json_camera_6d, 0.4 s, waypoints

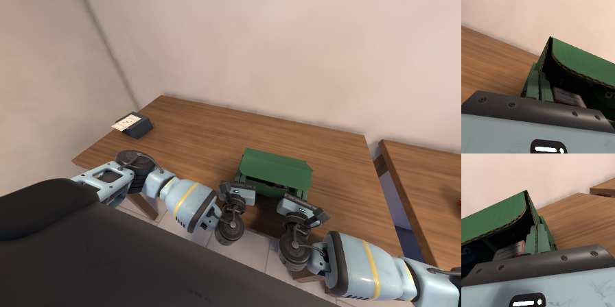R 237 102 509, 40 -66 64, 90 39 -16, 2. L 44 56 550, 23 -70 67, 97 9 -24, 2. Base. Head 20 48. Camera 543, 0 -67 -74
{"right": {"position": [0.237, 0.102, 0.509], "rotation": [0.143, -0.642, -0.753, 0.905, 0.393, -0.164], "gripper": 0.002}, "left": {"position": [0.044, 0.056, 0.550], "rotation": [-0.107, -0.704, -0.702, 0.967, 0.092, -0.239], "gripper": 0.002}, "base": [0.000, 0.000, 0.000], "head": [0.349, 0.836]}

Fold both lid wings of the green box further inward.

{"right": {"position": [0.238, 0.103, 0.509], "rotation": [0.143, -0.641, -0.754, 0.901, 0.400, -0.169], "gripper": 0.018}, "left": {"position": [0.043, 0.055, 0.549], "rotation": [-0.116, -0.703, -0.702, 0.966, 0.086, -0.245], "gripper": 0.018}, "base": [0.000, 0.000, 0.000], "head": [0.348, 0.836]}
